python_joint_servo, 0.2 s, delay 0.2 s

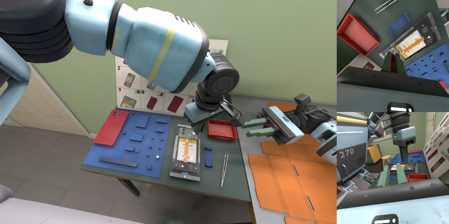R joints 87 54 -65 86 -19 81 -97, 477 -191 111, -32 95 0, 95 32 0, 20. L joints 149 -2 -120 88 120 -64 111, 481 -53 73, 0 0 -100, -59 81 0, 10. Torso joints 304. Base. Head 9 49. Camera 223 12 439, 65 10 -75, 15 -99 0
right.servo_j([1.524, 0.948, -1.130, 1.499, -0.329, 1.410, -1.688])
right.gripper.move(0.020)
left.servo_j([2.603, -0.038, -2.094, 1.529, 2.099, -1.109, 1.944])
left.gripper.move(0.010)
torso.move(0.304)
base.move(0.000, 0.000, 0.000)
head.move(0.152, 0.849)

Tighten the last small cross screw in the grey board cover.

right.servo_j([1.525, 0.948, -1.130, 1.499, -0.329, 1.410, -1.687])
left.servo_j([2.536, -0.007, -2.024, 1.535, 2.000, -1.162, 1.313])
left.gripper.move(0.000)
